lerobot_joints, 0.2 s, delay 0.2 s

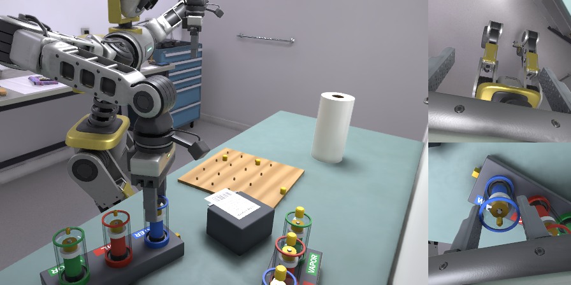R joints 54 116 -68 96 -76 77 170, 222 -607 112, 0 0 -100, -14 -99 0, 46. L joints 125 40 -82 126 -49 97 -89, 254 115 287, 0 0 -100, 0 -100 0, 110. Torso joints 377. Base. Camera 311 -1145 476, 2 92 -39, 100 0 5
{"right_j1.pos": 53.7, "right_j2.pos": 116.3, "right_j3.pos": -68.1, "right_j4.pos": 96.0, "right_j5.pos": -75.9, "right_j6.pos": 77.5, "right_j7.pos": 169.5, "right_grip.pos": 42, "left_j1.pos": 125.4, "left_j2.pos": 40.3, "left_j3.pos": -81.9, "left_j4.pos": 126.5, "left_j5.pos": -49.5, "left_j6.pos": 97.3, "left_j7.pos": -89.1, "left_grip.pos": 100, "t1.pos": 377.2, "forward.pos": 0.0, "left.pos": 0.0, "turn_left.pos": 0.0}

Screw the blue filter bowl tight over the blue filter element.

{"right_j1.pos": 53.8, "right_j2.pos": 116.3, "right_j3.pos": -68.1, "right_j4.pos": 96.0, "right_j5.pos": -75.9, "right_j6.pos": 77.5, "right_j7.pos": 168.8, "right_grip.pos": 53, "left_j1.pos": 125.4, "left_j2.pos": 40.3, "left_j3.pos": -81.9, "left_j4.pos": 126.5, "left_j5.pos": -49.5, "left_j6.pos": 97.3, "left_j7.pos": -89.1, "left_grip.pos": 100, "t1.pos": 377.2, "forward.pos": 0.0, "left.pos": 0.0, "turn_left.pos": 0.0}
